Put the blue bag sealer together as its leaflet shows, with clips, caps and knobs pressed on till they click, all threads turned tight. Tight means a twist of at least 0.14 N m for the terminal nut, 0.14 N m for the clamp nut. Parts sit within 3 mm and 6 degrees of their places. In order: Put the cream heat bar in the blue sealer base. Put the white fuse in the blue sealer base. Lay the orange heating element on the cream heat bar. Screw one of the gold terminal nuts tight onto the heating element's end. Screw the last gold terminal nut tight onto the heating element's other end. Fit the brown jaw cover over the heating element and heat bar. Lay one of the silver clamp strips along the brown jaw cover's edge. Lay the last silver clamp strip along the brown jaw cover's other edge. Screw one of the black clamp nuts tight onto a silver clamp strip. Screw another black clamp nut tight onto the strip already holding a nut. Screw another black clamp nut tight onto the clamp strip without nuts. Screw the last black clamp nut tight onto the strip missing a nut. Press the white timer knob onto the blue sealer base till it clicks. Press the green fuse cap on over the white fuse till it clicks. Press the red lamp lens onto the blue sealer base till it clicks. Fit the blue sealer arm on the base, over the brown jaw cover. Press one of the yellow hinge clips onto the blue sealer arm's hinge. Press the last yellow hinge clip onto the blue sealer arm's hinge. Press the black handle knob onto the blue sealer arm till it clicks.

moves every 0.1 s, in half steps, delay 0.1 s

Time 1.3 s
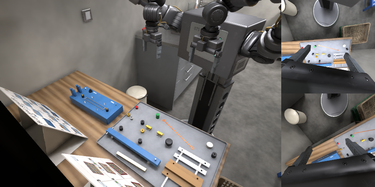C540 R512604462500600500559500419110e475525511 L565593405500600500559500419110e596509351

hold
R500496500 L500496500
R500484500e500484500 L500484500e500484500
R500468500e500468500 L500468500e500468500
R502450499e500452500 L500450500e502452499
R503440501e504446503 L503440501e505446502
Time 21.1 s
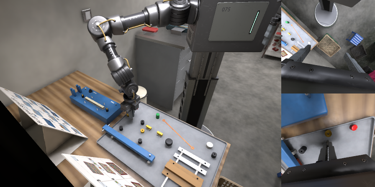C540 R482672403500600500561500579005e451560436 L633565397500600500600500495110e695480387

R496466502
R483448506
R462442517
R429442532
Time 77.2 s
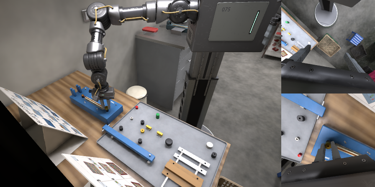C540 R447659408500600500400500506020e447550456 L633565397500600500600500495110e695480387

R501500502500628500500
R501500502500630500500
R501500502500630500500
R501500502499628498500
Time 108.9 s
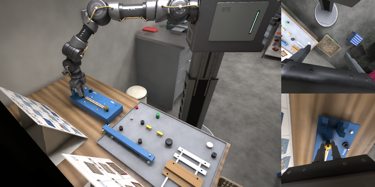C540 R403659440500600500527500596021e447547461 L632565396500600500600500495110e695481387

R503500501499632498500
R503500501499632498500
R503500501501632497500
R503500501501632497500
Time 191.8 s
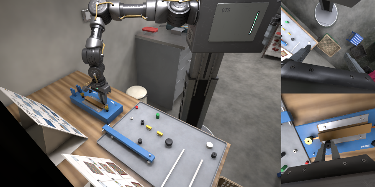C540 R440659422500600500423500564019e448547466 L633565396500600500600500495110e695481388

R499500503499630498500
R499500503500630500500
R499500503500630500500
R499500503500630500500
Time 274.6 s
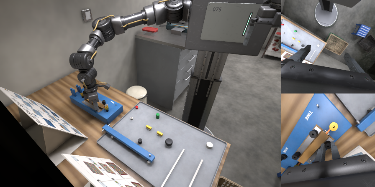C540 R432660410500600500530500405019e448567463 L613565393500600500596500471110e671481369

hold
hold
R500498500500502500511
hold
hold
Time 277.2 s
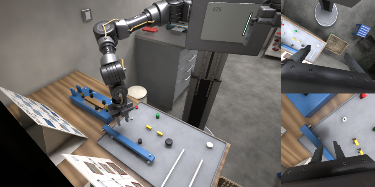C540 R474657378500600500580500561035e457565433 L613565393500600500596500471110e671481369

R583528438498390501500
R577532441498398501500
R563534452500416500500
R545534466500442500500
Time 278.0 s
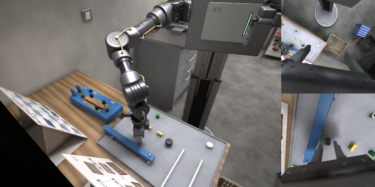C540 R494668363500600501503499600035e472570412 L613565393500600500596500471110e671481369

R500500500
hold
hold
R502506499
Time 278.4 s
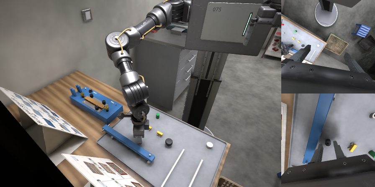C540 R494668363500600500503500600035e472570412 L613565393500600500596500471110e671481369

R501514502
R501526502
R500530500
R500524500
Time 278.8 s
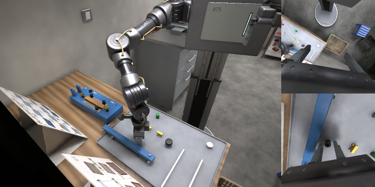C540 R494671363500600500503500600035e473572412 L613565393500600500596500471110e671481369

hold
hold
R500498500498500501466
hold
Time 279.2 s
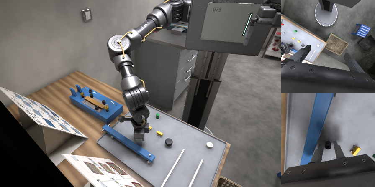C540 R494674363500600500503500600035e474574412 L613565393500600500596500471110e671481369

R500500500
hold
hold
hold
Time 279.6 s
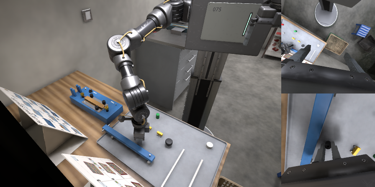C540 R494674363500600500503500600020e474574412 L613565393500600500596500471110e671481369

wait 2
R500496500
R498490501500498500500
R487470509500490500500
R472454523500476500500
R444442544502454499500
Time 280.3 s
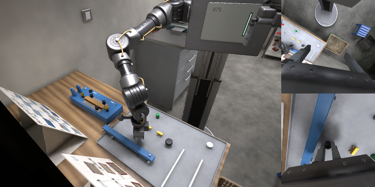C540 R493670364499600500499500600020e473572413 L613565393500600500596500471110e671481369

R420442563502436499500
R400446573502422499500
R394454578499416498500
R392460579500412500500
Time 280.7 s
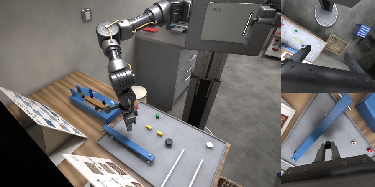C540 R478660375500600500459500591020e462563424 L613565393500600500596500471110e671481369

R391464582500412500500
R391468582500410500500e458458591
R390472583500410500500e465464585
R390476580500410500500e473468579
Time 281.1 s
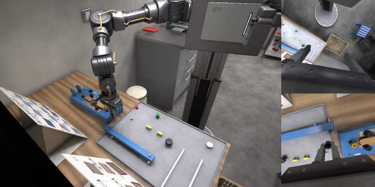C540 R457654391501600500416501554020e452555442 L613565393500600500596500471110e671481369

R388478584501410502500
R388482584501410502500
R390486583501410502500
R389492581500408500500
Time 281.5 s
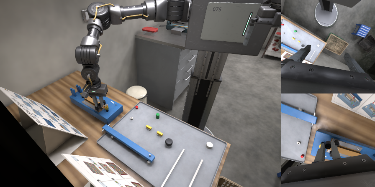C540 R436650406500600500400500499020e447550457 L613565393500600500596500471110e671481369

R390498580500410500500
R398506574500418500500
R414514564499428503500
R439524547499448503500
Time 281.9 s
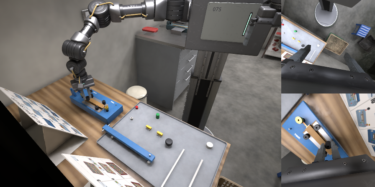C540 R417650421501600500415501447020e446549465 L613565393500600500596500471110e671481369

R458530532501464502500
R479528515501482502500
R493522504
R500514500
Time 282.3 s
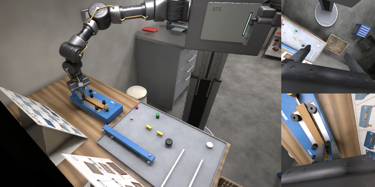C540 R409655427500600500429500430020e446552464 L613565393500600500596500471110e671481369

hold
hold
R502500499
hold
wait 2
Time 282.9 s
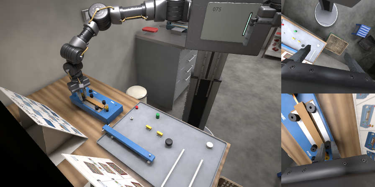C540 R410656426500600500428500430020e446553464 L613565393500600500596500471110e671481369

hold
R500500500
R502502499
R502506499
R502508499
R500510500
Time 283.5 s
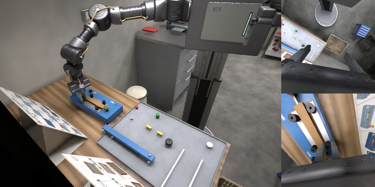C540 R410657426500600500428500430020e446553464 L613565393500600500596500471110e671481369

R500508500
R500508500
R500508500
hold
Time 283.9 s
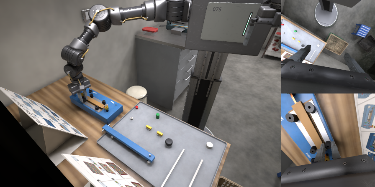C540 R410659426500600500428500430020e447554463 L613565393500600500596500471110e671481369

R500500500
hold
hold
hold
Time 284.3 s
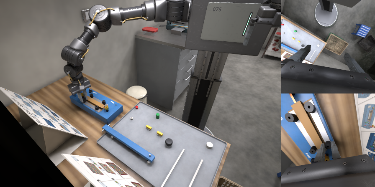C540 R410659426500600500428500430020e447554463 L613565393500600500596500471110e671481369

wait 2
R501500502499546498500
R500500500499594498500
R500500500500626500500
R500500500500632500500
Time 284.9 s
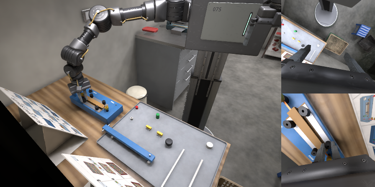C540 R410659426500600500413500451020e447555463 L613565393500600500596500471110e671481369

R500500500500632500500
R499500503500632500500
R499500503500630500500
R499500503499632498500
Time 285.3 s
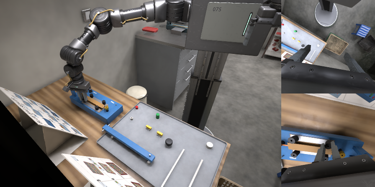C540 R410659426500600500406500533020e447558465 L613565393500600500596500471110e671481369

R499500503499630498500
R499500503499632498500
R499500503500632500500e502504504
R501500502500632500500
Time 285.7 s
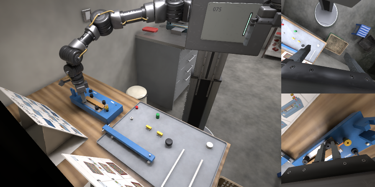C540 R410659426500600500462500592020e447560465 L613565393500600500596500471110e671481369

R501500502500632500500
R501500502500632500500
R501500502500632500500
R501500502499634498500
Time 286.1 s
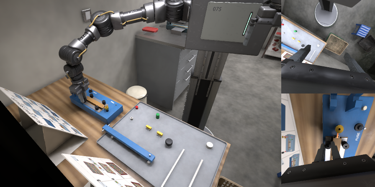C540 R410659426500600500544500590020e447562466 L613565393500600500596500471110e671481368

R501500502499632498500
R501500502500630500500
R501500502500630500500
R501500502500632500500
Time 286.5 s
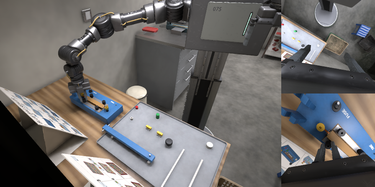C540 R410659426500600500597500525020e448564467 L613565393500600500596500471110e671481368

R501500502500634500500e500506500
R501500502499634498500
R501500502499632498500
R501500502500632500500
